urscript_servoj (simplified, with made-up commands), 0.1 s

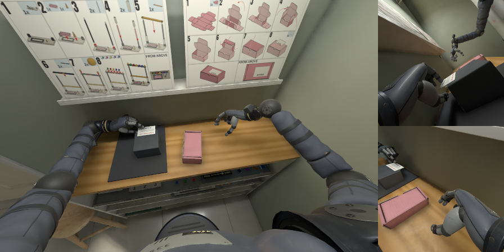R joints 22 54 -19 106 79 -64 15, 506 -238 938, -16 45 -88, 95 32 -1, 62, tips 15 8 124, 24 85 125, 7 86 125, -10 40 66, -21 39 59. L joints 46 27 -28 40 125 -91 -100, 592 183 903, 3 -77 -64, -3 64 -77, 18, tips 15 -24 124, 15 -70 126, 6 -43 74, -10 -40 66, -21 -39 59. Torso joints 713. Base. Head -9 49. Camera 128 -12 1421, 65 -10 -75, -15 -99 0
right: servoj([0.3842, 0.9362, -0.3399, 1.8579, 1.3798, -1.1231, 0.2592])
right: rq_move(90)
right: set_thumb([0.015, 0.008, 0.124])
right: set_index([0.024, 0.085, 0.125])
right: set_middle([0.007, 0.086, 0.125])
right: set_ring([-0.010, 0.040, 0.066])
right: set_little([-0.021, 0.039, 0.059])
left: servoj([0.7955, 0.4637, -0.4859, 0.6979, 2.1814, -1.5943, -1.7376])
left: rq_move(208)
left: set_thumb([0.015, -0.024, 0.124])
left: set_index([0.015, -0.070, 0.126])
left: set_middle([0.006, -0.043, 0.074])
left: set_ring([-0.010, -0.040, 0.066])
left: set_little([-0.021, -0.039, 0.059])
set_torso([0.713])
set_base([0.000, 0.000, 0.0000])
set_head([-0.1518, 0.8517])

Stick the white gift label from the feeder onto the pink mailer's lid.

left: servoj([0.7850, 0.4611, -0.4827, 0.7231, 2.1793, -1.5781, -1.7258])
left: set_thumb([0.015, -0.023, 0.124])
left: set_index([0.015, -0.069, 0.126])
left: set_middle([0.006, -0.044, 0.074])
set_base([0.000, 0.000, 0.0001])
set_head([-0.1496, 0.8502])
